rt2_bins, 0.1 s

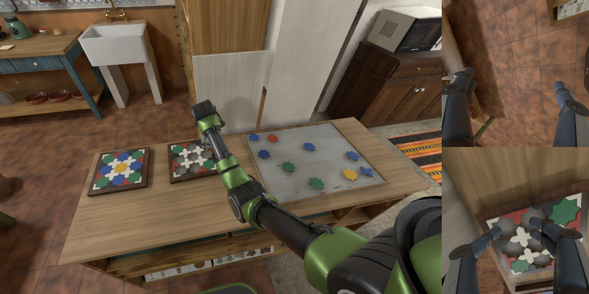R 730 -80 866, -2 0 -100, -99 17 2, 46, tips 0 -32 146, 12 31 146, -12 31 147. L 166 492 650, 13 42 -90, -27 -85 -44, 126, tips 0 75 145, 12 -74 147, -12 -74 146. Base. Head -12 47. Camera 111 -16 1499, 66 -14 -73, -21 -98 0

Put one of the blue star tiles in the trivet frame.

0 123 102 128 128 127 117 161 128 128 128 128 128 128 128 128 128 128 128 128 128 128 128 0 128 128 128 128 128 128 128 128 128 128 128 128 128 128
